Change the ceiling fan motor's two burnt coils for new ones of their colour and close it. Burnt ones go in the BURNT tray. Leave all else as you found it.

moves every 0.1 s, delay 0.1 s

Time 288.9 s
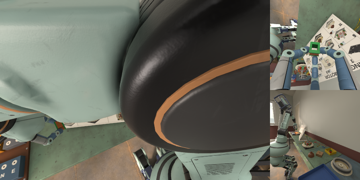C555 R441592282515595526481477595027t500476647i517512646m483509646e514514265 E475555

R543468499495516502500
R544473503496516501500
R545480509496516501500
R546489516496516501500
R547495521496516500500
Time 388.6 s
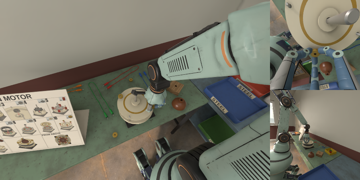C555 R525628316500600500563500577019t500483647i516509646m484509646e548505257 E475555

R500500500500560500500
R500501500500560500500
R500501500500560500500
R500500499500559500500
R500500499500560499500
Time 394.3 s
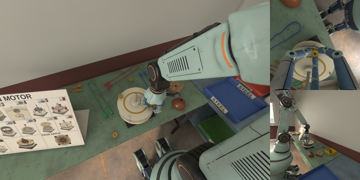C555 R525628315500600501430500428019t500482646i516509647m485509646e548505257 E475555

R500500500500557500500m514489491
R500500500500558500500i484490491
R500500500500558500500
R500500500499559500500
R500500500500559500500
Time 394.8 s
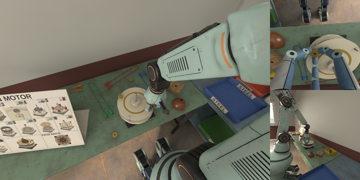C555 R525628316500600501404500529019t500482646i515509646m485509646e548505257 E475555

R500500500500559500500
R500500499500558500500
R500500499500558500500
R500500499500558500500
R500500499500559500500
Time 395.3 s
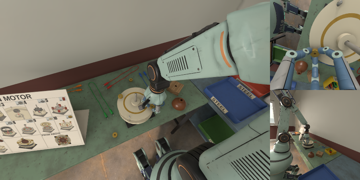C555 R525628316500600500483500599019t500482646i515509646m485509646e548505257 E475555

R500500499500558500500
R500500499500557500500
R500500499500559500500m514488491
R500500500500558500500
R500500500500559500500
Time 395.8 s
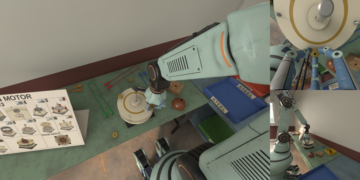C555 R525628316500600500580500560019t500483646i515509646m485509646e548505257 E475555

R500500499500559500500
R499500499500557500500
R499500500500558500500
R500500500500558500500
R499500500500555500500i485489491m513487491
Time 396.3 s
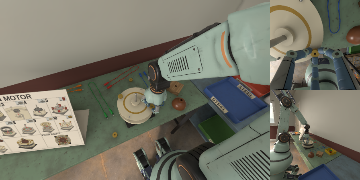C555 R525628316499600501590501455019t500483647i515509646m485509646e548505257 E475555

R499500500500534500500
hold
hold
hold
Rt500507497i492494496m507493496
R500500500500495500500t500501500i499500500m501500500
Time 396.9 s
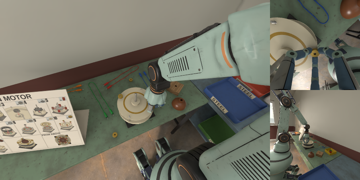C555 R525628315499600501555501416019t500482647i515509646m485509646e548505257 E475555

R500500500500475500500t500498500i502501500m498501500
R499500500500453500500t500496500i504502500m496502500
R499500500500443500500t500494499i505502499m495503499
R500500500500442500500i505502499m495503500
R500500500500440500500i503501500m497502501
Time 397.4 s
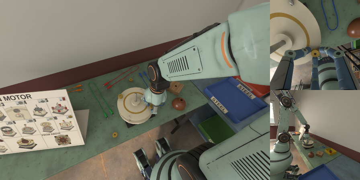C555 R525628315499600501592501461027t500478647i519511647m482511646e548505257 E475555

R500500500500440500500
R500500500500441500500
R500500500500441500500t500501500i499500500
R500500500500441500500
R500500500500440500500
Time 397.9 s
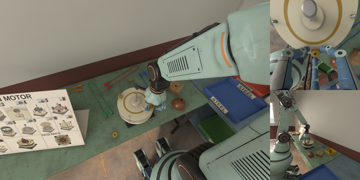C555 R525628315500600501576500565034t500475646i522512647m479513647e548505257 E475555

R500500500500441500500
R500500500500441500500
R500500500500441500500
R500500500500442500500
R500500500500442500500
